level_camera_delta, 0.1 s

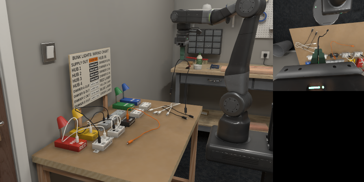R 259 187 1368, 0 100 1, -38 1 -92, 3. Base. Camera 567, 0 27 96, 100 1 0

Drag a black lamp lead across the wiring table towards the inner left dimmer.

R495516455499500500498 B500500500
